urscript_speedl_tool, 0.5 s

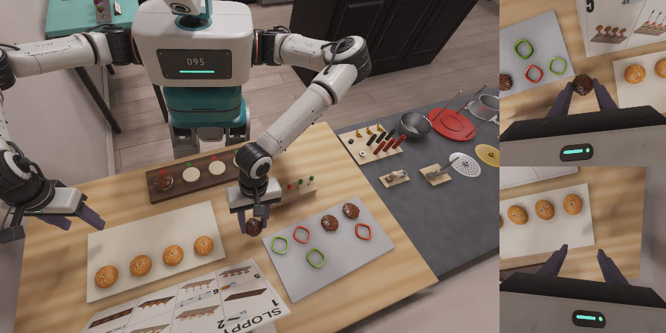R -395 618 209, 0 100 1, -100 0 -1, 74. L 45 668 232, 6 98 -20, -96 0 -27, 50. Base. Camera 736, 4 84 54, 100 -5 0

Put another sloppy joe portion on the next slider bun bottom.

speedl(in_tool([0.177, -0.075, 0.078, -0.01, 0.00, 0.08]), a=5) # right
rq_move(107) # right
speedl(in_tool([-0.186, 0.122, -0.045, 0.00, 0.00, 0.00]), a=5) # left
rq_move(160) # left
set_base([0.000, 0.000, 0.000])
